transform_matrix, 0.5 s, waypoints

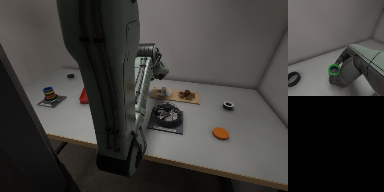R 478 246 976, 15 54 -83, 97 -26 0, 24, tips 20 25 149, 20 83 150, 8 54 76, -13 52 67. Base. Camera -69 -213 1312, 62 57 -54, 69 -73 1
matrix: 0.215 0.966 0.145 0.478 0.802 -0.260 0.538 0.246 0.557 0.001 -0.830 0.976; gripper: 0.024; thumb: 0.020 0.025 0.149; index: 0.020 0.083 0.150; middle: 0.008 0.054 0.076; ring: -0.013 0.052 0.067
base: 0.000 0.000 0.000

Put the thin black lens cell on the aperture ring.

matrix: -0.131 0.987 -0.088 0.339 0.816 0.158 0.557 0.367 0.564 0.001 -0.826 0.982; gripper: 0.009; thumb: 0.020 0.038 0.146; index: 0.022 0.071 0.147
base: 0.000 0.000 0.001
